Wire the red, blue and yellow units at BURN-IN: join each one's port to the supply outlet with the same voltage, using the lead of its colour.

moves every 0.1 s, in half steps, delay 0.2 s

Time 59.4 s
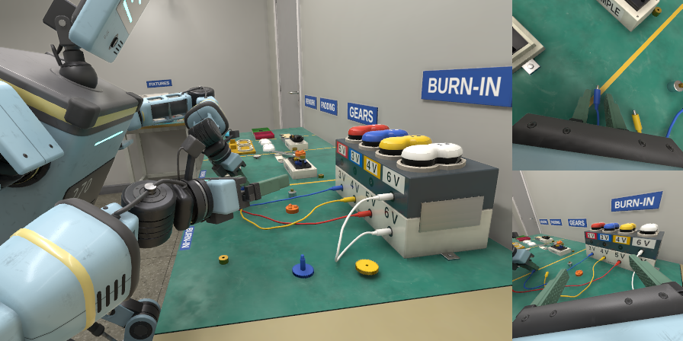C517 R501544383573506568568481429110e423544278 L486579476542584534562500421025e450515532

L500510500
L500510500
L500500500
hold
hold
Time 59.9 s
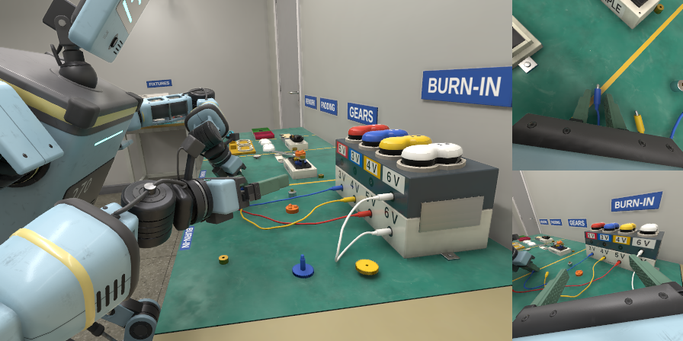C517 R501544383573506568568481429110e423544278 L486580476543584534562500421025e450516532

hold
hold
hold
L500500500500500500475
hold
hold
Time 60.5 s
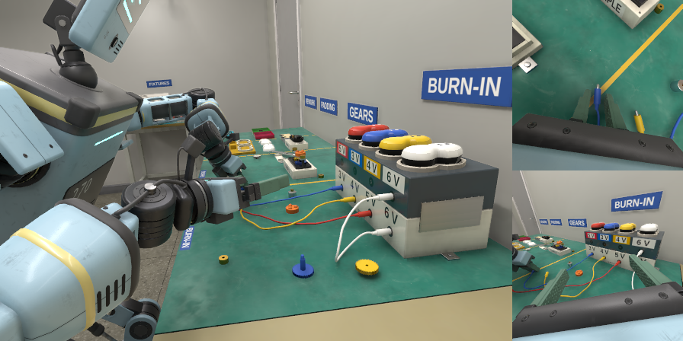C517 R501544383573506568568481429110e423544278 L486580476542584534562500421015e450516532

hold
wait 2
L498496499
L497488498
L500478493
L505470489
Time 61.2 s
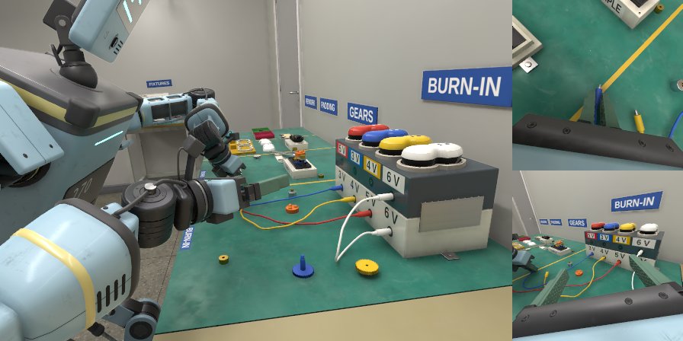C517 R501544383573506568568481429110e423544278 L485579476543584534562500421011e450516532

L512458481
L522448472499502502500
L535442463
L544440457499502502500e520462461
L554438451498504503500
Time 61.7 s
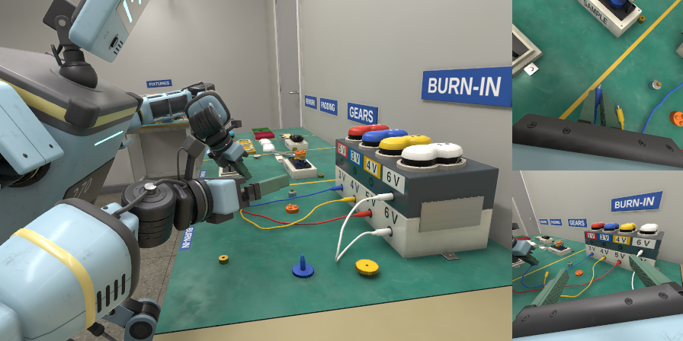C517 R501544383573506568568481429110e423544278 L490567470542585533561500421011e453510527

L561436448498506503500
L563438448
L563438448499504502500
L562436449497504501500
L561434451497506501500
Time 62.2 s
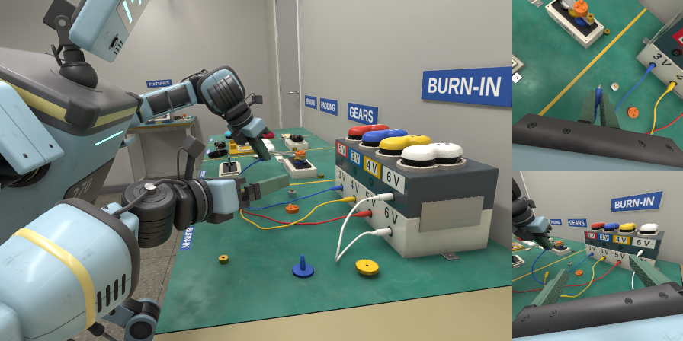C517 R501544383573506568568481429110e423544278 L506550456540586530558501419011e459501513

L554430458499508502500
L547422466498510499500
L537418478499512497500
L528412489499514497500e488456481
L521408501498518496500
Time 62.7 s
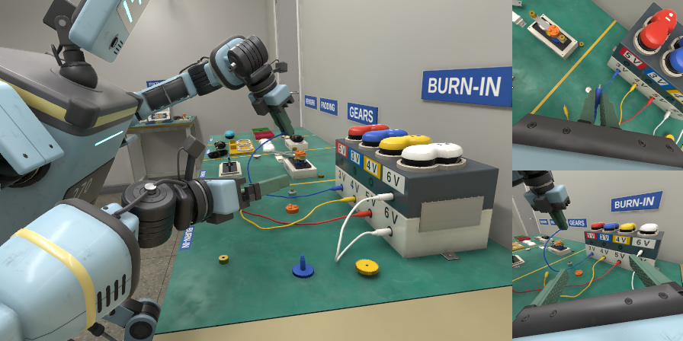C517 R501544383573506568568481429110e423544278 L520529446542587526551501414011e462493499

L515408507498520496500
L513426506500518496500
L515450498500518496500
L518482486499516497500
L523510479499516497500
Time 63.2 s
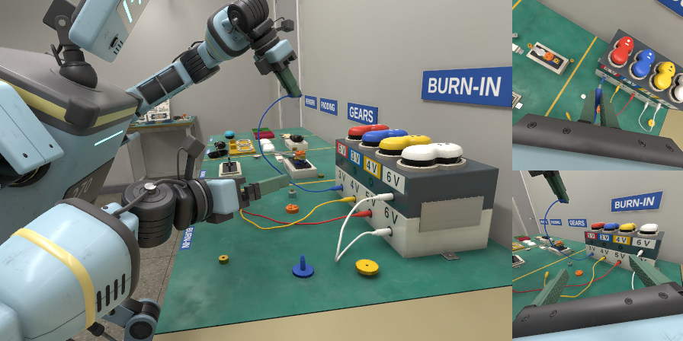C517 R501544383573506568568481429110e423544278 L525508446548586517536499407011e458484498

L526542469501516498500
L529566461501514498500
L530582455502512497500
L531588454501512498500
L530588455501512498500
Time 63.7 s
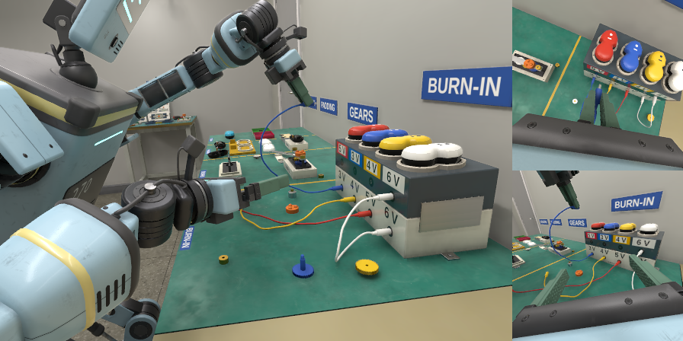C517 R501544383573506568568481429110e423544278 L532521437552585511523499403011e462491494

L529586457501512498500
L529582461501510498500
L528576470501508498500
L524568477501508498500
L522558483
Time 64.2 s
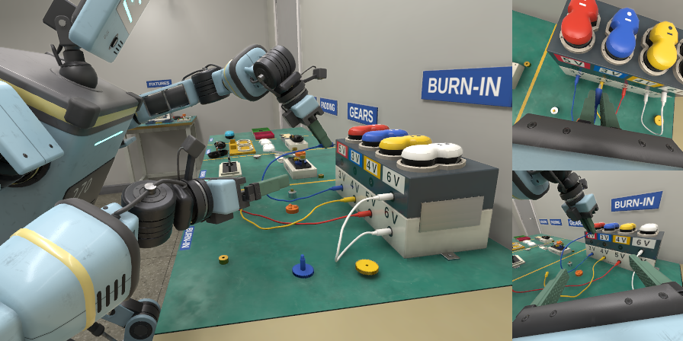C517 R501544383573506568568481429110e423544278 L541544426553584507513500401011e467504485

L517544492498502499500
L514532497
L509520501
L504512500
hold
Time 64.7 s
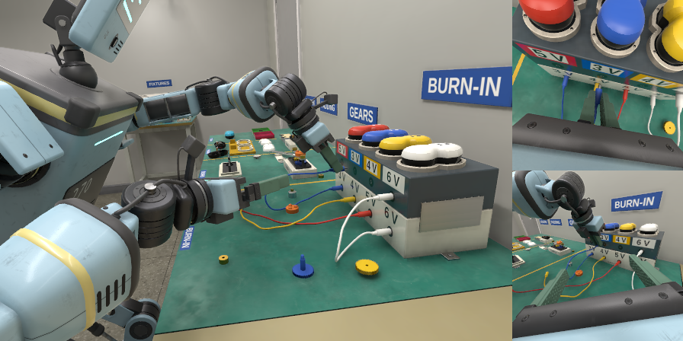C517 R501544383573506568568481429110e423544278 L545555424554584505510499401011e468510482

hold
L500500500
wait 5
L503500499
L507500500501500498500
L512502500
L512502500
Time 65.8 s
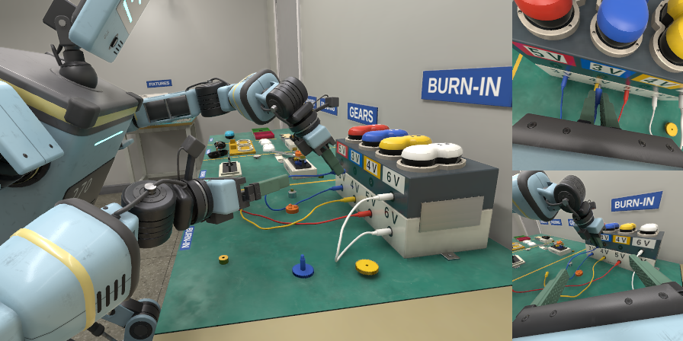C517 R501544383573506568568481429110e423544278 L546556424554584505510500401011e468511481

L512502500499500497500
L510500499
L509500501
L509500501
L509500501
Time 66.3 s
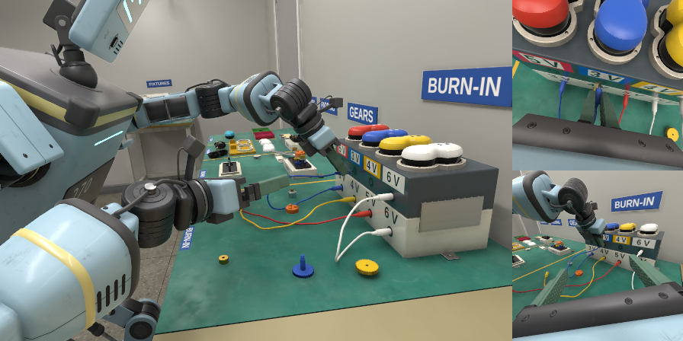C517 R501544383573506568568481429110e423544278 L549556424556583505510500401011e468512480

L509500501
L511500502
L512500503
L514500504
L514500504
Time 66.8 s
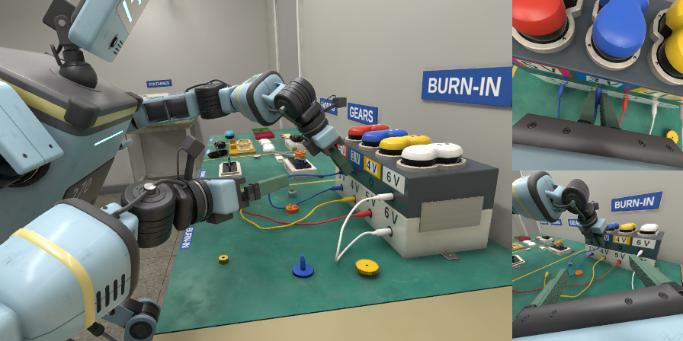C517 R501544383573506568568481429110e423544278 L551556424555583505510500401011e468512478

L514500504
L518500504
L521500504
L526500504
L530502505
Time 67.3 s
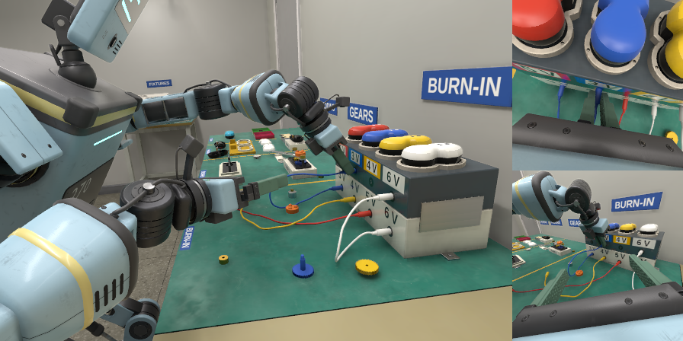C517 R500543383573506568568481429110e423544278 L552556424553584505510500401011e468512475

L533502507
L504504500500500500500
hold
hold
hold
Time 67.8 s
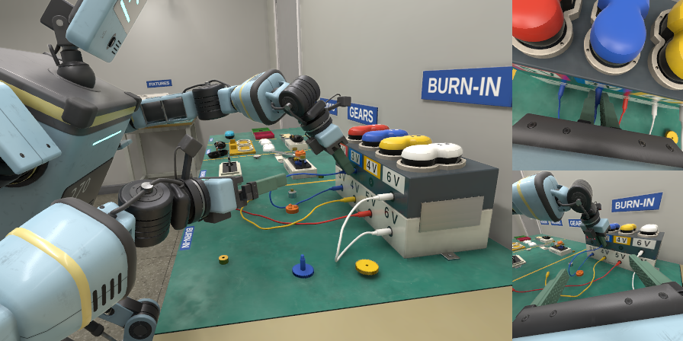C517 R501544383573506568568481429110e423544278 L552556424552585506510500401011e468512476

hold
hold
L503504499
L498504499
hold
hold
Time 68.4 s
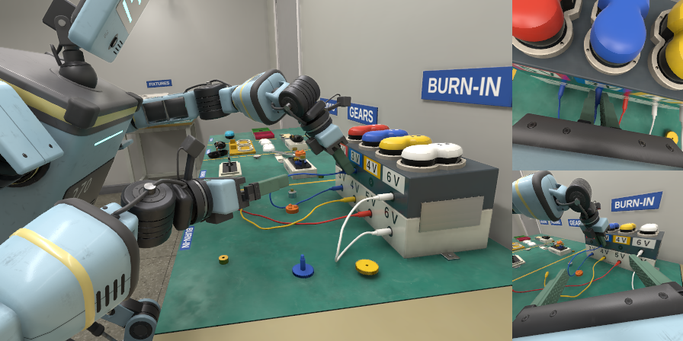C517 R501544383573506568568481429110e423544278 L552556424553584506510500401011e468512476

hold
L498504499499500502515
hold
hold
hold
R497500501500498500460 L497496501500500500505
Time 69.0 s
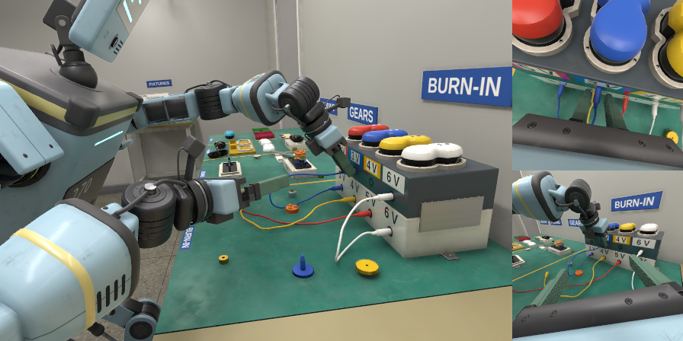C517 R501544383573506568568481429110e423544278 L552556424553585505510500401026e468512476

R496500500501494498460 L494492501
R493500500502490497460 L490484501
R487500501505484496460 L483474501
R482498503508476495460 L478464510
R477498502509470494471 L473458524500502500500
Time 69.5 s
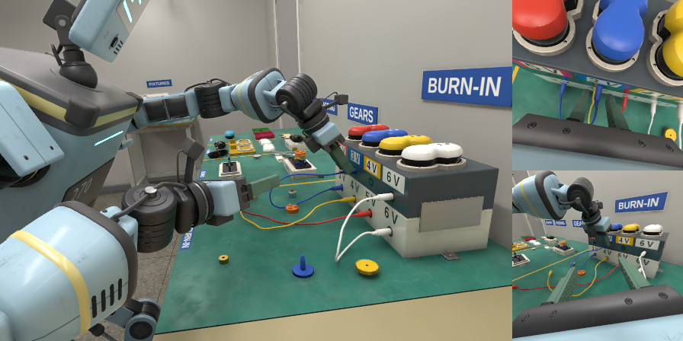C517 R499544383567504574573481434060e421543277 L549553424553585505510500401031e468510478

R475500503510468492500 L469456542499504502500
R475500503510466492500 L466456561501506503500
R475502506508468495500 L464454577501506503500
R477504507503470499500 L465454586499508502500
R480508509495472504500 L465456589499508502500
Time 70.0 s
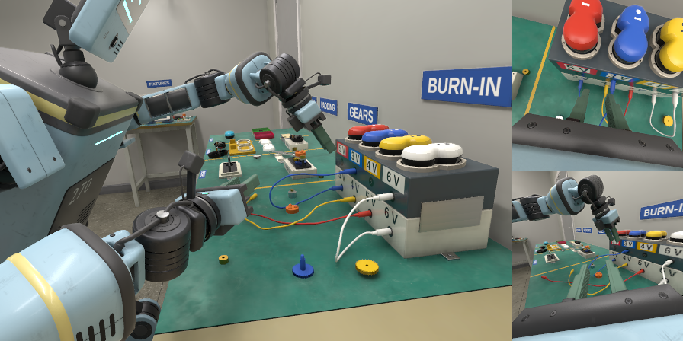C517 R493544383542494590588481457031e417544276 L540541438553585504506500400031e465503497

R483512513489474507500 L464456591499508502500
R486516515480476509500 L463458590499506502500
R488520516475478510500 L463456590500506500500e455484580
R490520520471482508500 L462458592502506501500e450486577
R490522524470486507500 L462458592502506501500e448492571
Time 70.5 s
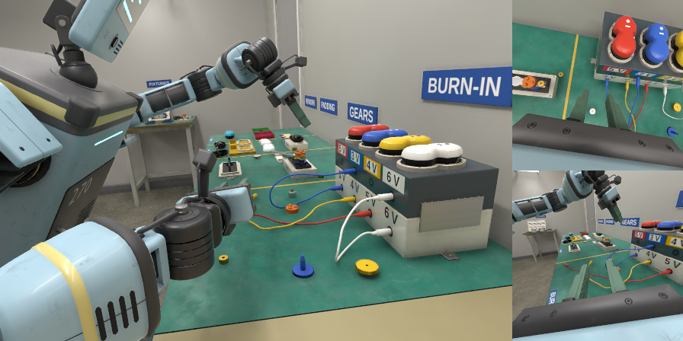C517 R488548387519509598597483482031e425538277 L530529462553585499499499400031e454500522

R493522533470490510500 L463460590500504500500e446496568
R497522546470496510500 L462460592500504500500e440496566
R500522557470502510500 L461462589500504500500
R503520563473510509500 L464464581
R505516567476514508500 L467466576500502500500
